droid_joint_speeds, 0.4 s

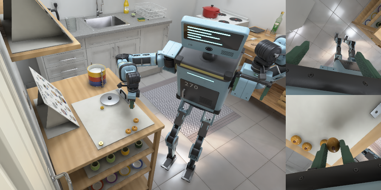R joints 89 65 -61 122 -95 101 115, 414 -318 110, 1 0 -100, -88 -48 -1, 30. L joints 18 140 40 105 147 -97 40, 341 265 435, 0 0 -100, 0 -100 0, 110. Torso joints 439. Base. Camera 1240 226 970, -69 -39 -62, -53 84 6

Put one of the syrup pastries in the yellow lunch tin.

[-0.06, 0.71, 0.20, 0.08, 0.27, -0.10, -0.57, 0.73, 0.00, 0.00, 0.00, 0.00, 0.00, 0.00, 0.00, 0.00, 0.000, 0.000, 0.000, 0.000]
